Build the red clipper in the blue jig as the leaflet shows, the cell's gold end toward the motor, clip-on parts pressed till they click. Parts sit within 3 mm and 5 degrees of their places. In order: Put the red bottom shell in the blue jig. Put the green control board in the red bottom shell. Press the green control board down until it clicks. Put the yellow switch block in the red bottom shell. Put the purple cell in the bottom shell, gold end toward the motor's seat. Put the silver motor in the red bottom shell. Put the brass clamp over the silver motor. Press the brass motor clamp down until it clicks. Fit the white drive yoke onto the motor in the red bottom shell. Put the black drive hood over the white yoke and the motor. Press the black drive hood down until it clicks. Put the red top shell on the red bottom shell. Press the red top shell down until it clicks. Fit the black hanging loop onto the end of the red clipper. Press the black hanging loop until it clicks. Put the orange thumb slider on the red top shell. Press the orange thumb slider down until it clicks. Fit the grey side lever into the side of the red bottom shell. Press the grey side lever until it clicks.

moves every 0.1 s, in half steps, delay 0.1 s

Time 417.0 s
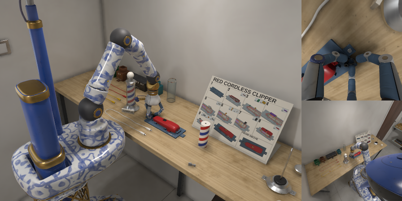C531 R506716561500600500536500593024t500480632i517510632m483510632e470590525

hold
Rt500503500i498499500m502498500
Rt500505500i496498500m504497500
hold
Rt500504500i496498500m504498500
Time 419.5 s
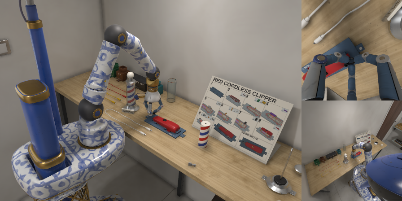C531 R505707554500600499525501597015t500485632i513507632m486508632e466584517

R497526498
R498516499500502500500
hold
hold
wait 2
R497500501499498502500
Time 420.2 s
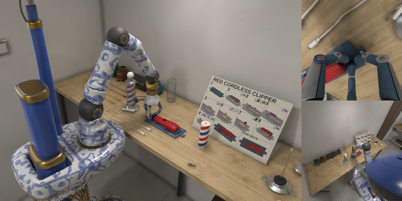C531 R505712554500600499528501596015t500485632i513507632m486508632e468586519

hold
R500502500
hold
R503502499
R503504499
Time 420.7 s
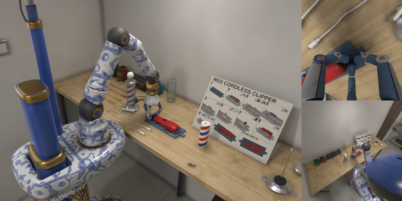C531 R505712554499600498527502596015t500485632i513507632m486508632e468586519

hold
R500504500
R499504502
R499504502
R500502500
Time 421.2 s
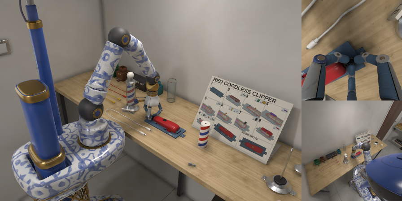C531 R505713554499600498527502596015t500485632i513507632m486508632e469587520

hold
hold
Rt500502498i498499499m502499499
Ri498500500m501499500
Rt500501499i499500500
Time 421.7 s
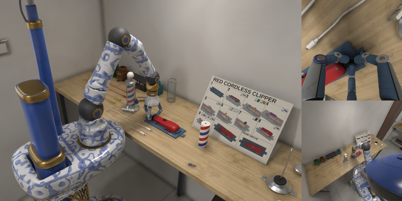C531 R505714554499600498527502596015t500485632i513508632m486508632e469587520

hold
Rm501499500
hold
Rt500501500
Rt500501500m500500499
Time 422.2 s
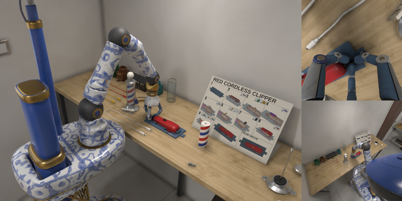C531 R505713554499600498527502596015t500485632i513508632m486508633e469587520

R500498500t500499500i501500500m499500500
Rt500498500i501501500m499501500
R500496500t500497500i502501500m498501500
R500492500t500493500i507504500m494504500
R500488500t500487501i512506500m489506500
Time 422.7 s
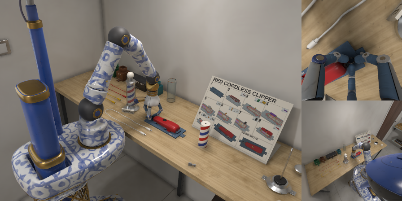C531 R505713554499600498527502596019t500482632i514509632m484509633e469587520

R500488500t500485503i515508504m486508504
R500488500t500486507i515508508m486508508
hold
hold
hold
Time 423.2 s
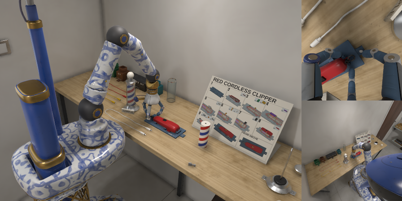C531 R505710554499600498527502596059t500463639i533519640m467519640e468586519

hold
R501490496498504499500
R503480492495510497500
R509478480487526494500t500498501
R516482470480542491500
